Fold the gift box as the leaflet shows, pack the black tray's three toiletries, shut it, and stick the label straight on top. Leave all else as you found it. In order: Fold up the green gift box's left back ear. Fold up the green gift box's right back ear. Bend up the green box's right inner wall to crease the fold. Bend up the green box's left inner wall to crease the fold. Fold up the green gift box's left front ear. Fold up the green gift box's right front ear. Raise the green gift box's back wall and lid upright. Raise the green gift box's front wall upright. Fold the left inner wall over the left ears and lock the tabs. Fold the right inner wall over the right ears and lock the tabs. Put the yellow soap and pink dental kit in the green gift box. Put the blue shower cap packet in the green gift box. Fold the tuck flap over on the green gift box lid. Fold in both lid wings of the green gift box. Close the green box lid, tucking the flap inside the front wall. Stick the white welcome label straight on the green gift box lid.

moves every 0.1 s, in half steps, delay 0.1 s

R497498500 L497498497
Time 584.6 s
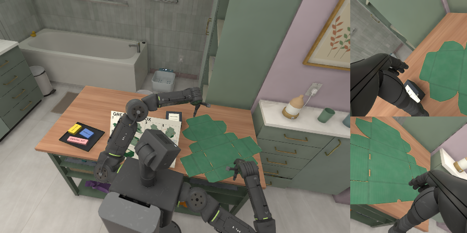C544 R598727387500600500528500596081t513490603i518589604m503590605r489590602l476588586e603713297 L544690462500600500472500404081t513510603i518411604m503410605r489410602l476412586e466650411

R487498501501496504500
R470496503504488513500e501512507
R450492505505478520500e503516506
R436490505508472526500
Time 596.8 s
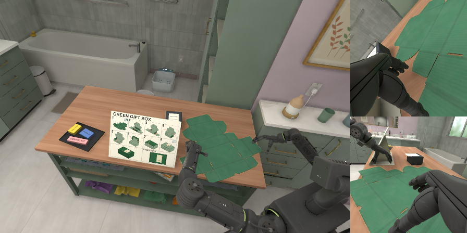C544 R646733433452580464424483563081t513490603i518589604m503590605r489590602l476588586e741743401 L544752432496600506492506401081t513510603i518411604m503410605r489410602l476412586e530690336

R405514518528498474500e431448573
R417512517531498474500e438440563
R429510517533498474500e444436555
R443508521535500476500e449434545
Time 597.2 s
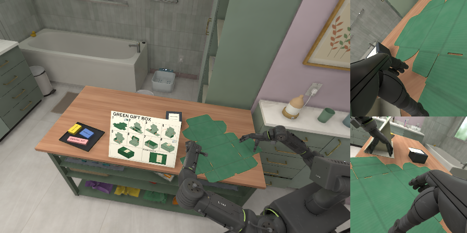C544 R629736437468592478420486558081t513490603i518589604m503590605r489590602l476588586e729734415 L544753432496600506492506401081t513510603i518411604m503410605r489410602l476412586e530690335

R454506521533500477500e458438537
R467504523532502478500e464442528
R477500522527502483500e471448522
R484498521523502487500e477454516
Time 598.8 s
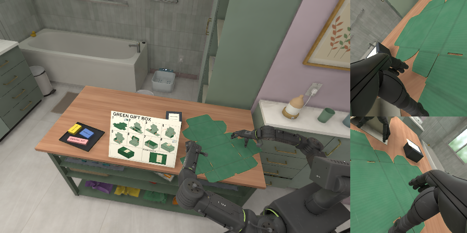C544 R619738445488599508418486555081t513490603i518589604m503590605r489590602l476588586e717716424 L544752432496600506492506401081t513510603i518411604m503410605r489410602l476412586e530690335

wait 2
Lt509494502i500496498m500498500
Lt536473499i502487494m500491498r500495499l500499499
Lt550447486i503474484m500481495r499490496l497497498
Lt540427469i504474481m500471488r497477487l494490493
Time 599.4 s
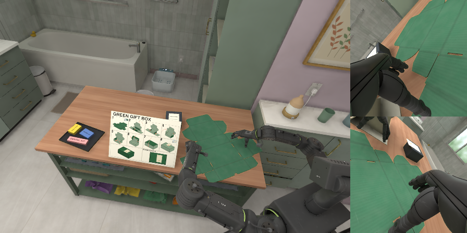C544 R620738446488599508418486555081t513490603i518589604m503590605r489590602l476588586e717716424 L544752432496600506492506401081t524504605i518408603m503408605r489409602l476412586e530690335

Lt503425460i503480483m500473486r496475483l491485487
Lt487450471m500484490l493488489
Lt483475485i501497496m500492493r499493495
Lt491493497i501499499m501500500r500498499
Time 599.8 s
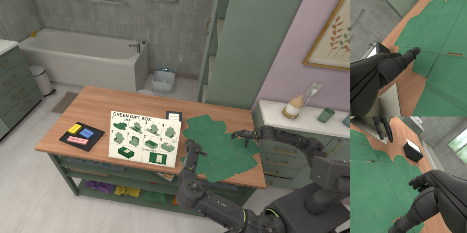C544 R620738446488599508418486555081t513490603i518589604m503590605r489590602l476588586e717716424 L544752432496600506492506401030t558422568i522382585m503377592r486383586l469401577e530690335

Lt494503505i502508507m500532516r500513509l499501500
Lt491510512i502516512m501577506r503558515l503528512
Lt485515513i502520514m501587469r506585487l511561500
Lt483514509i501514509m501560451r505570457l513565473
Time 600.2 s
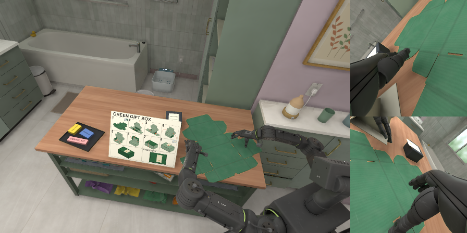C544 R620738446488599508418486555081t513490603i518589604m503590605r489590602l476588586e717716424 L544752432496600506492506401008t546419570i523389591m504408606r486398597l468405580e530690335

Lt486508504i500509505r504534450l506542459
Li500507503m500502485r501505470l503512470
Lt496502501i500505502m500500494l503500489
Lt499503500m500499496r500500497l502499495
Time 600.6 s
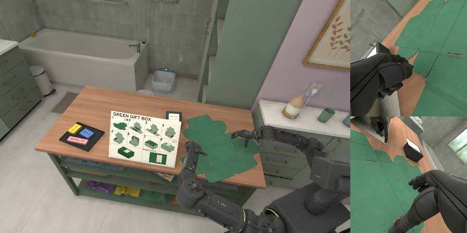C544 R620738446488599508418486555081t513490603i518589604m503590605r489590602l476588586e717716424 L544752432496600506492506401000t528432579i524405601m505467558r492469553l480470551e530690335

Rt509506502i500504498m500501500 Lt500503501
Rt536527499i502513494m500509498r500505498l500501499 Lt500502500r500500499
Rt550553486i503526484m500519495r499510496l497505497 Lt500501500
Rt540573469i504526481m500530488r497523488l493511491
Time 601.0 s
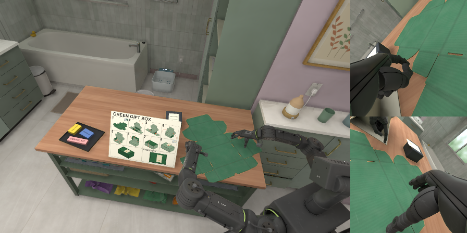C544 R620738446488599508418486555081t524496605i518592603m503592605r489591602l476588586e717716424 L544752432496600506492506401000t527434580i524408602m505466554r492469550l482469546e530690335

Rt504575459i503520483m500527486r496525484l492512489
Rt487551470m500516490r497517488l493511489
Rt485524486i501503496m500508493r498508493l496506494
Rt490507498i501501499m500499500r499504496l498503497
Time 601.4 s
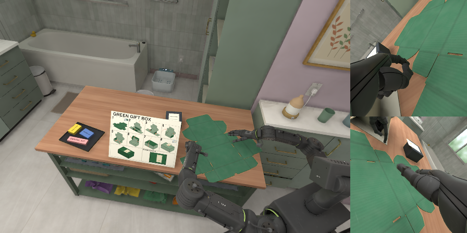C544 R620738446488599508418486555030t558578568i522618585m503623592r486617587l469598578e717716424 L544752432496600506492506401000t527434579i524408602m505466554r492468549l482469546e530690335

Rt494497506i502493507m501467516r500487509l499499501
Rt490491511i502484512m501423505r504442515l503470514
Rt485485513i502479514m501414469r506415487l511438501
Rt482485509i501486509m501441452r505430457l513434473
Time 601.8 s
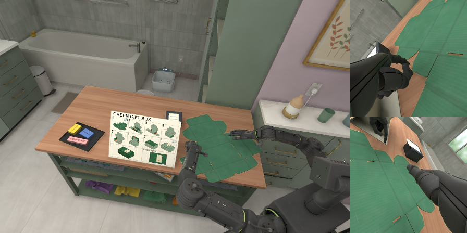C544 R620738446488599508418486555007t546581570i524611591m504592606r486602597l468595580e717716424 L544752432496600506492506401000t527434579i524408602m505466554r492468549l482469546e530690335

Rt485492504i500490505r503466450l507458459
Rt492495502i500494503l504488470
Rm500500494l503501487
R503500500t500497501m500501495r500500497l501502495
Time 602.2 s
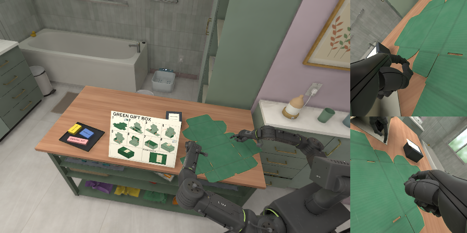C544 R620738446488599508418486555000t528568579i524595601m505533559r492531552l480530551e717716424 L544752432496600506492506401000t527434579i524408602m505466554r492468549l482469546e530690335

R501514513
R498534530500500497500t500498500
R495556551499498496500
R494574566499498496500
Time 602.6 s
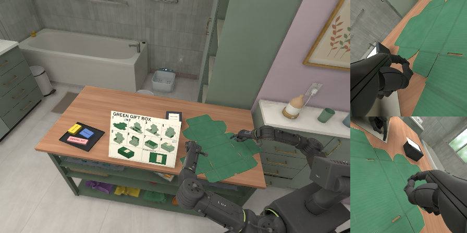C544 R620740448489599507418487555000t528566580i524592602m505534554r492531550l481532546e717717424 L544752432496600506492506401000t527434579i524408602m505466554r492468549l482469546e530690335

R493584575497500497500
R493586578497500497500
R495578562499500496500
R497566538
